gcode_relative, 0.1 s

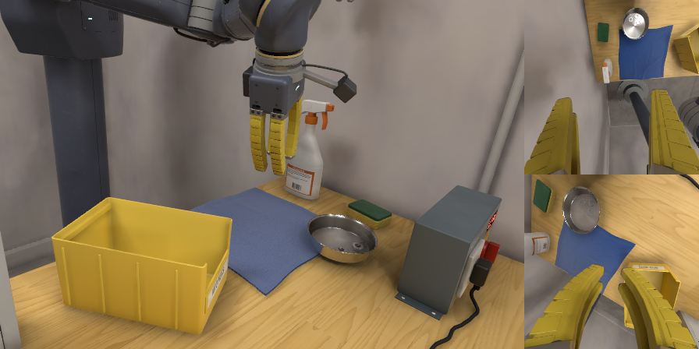R 654 -437 240, 3 27 -96, -18 -95 -27, 26. L 693 -44 507, 0 0 -100, -48 -88 0, 110. Camera 718 -1006 439, -14 92 -37, 98 18 9

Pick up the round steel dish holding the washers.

T1 G91 G1 X15.9 Y10.1 Z-15.1 A1.5 B-0.4 C-1.4 S25.5
